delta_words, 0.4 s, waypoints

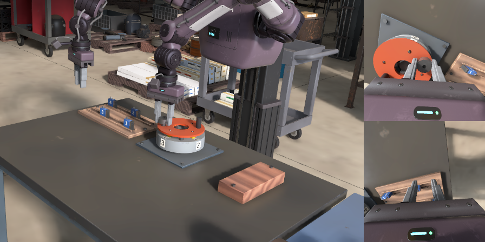R -323 518 1656, 0 100 0, -59 0 81, 32. L -16 561 1457, 0 100 0, -89 0 45, 32. Base. Camera 660, 3 36 93, 100 -8 0

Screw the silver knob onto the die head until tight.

R right 0 L up 1 away 1 tipaway 0 open 15 B500500500
